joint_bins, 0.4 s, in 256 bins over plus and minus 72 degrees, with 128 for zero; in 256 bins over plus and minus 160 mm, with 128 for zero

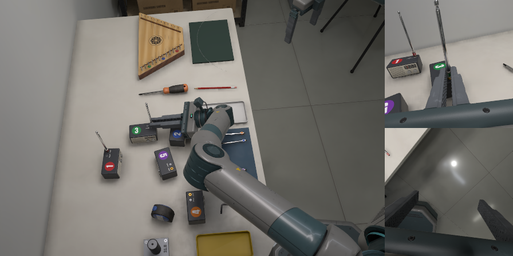R joints 98 39 -83 70 -88 103 -148, 721 -335 212, 0 0 -100, 0 -100 0, 128. L joints 91 14 -128 77 31 -92 -51, 841 277 68, 68 68 -26, 71 -71 0, 10. Torso joints 628. Camera 228 550 1126, 41 -30 -86, -64 -77 -4

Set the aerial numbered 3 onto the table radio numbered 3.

128 128 128 128 128 128 128 255 128 128 128 128 128 128 128 0 128
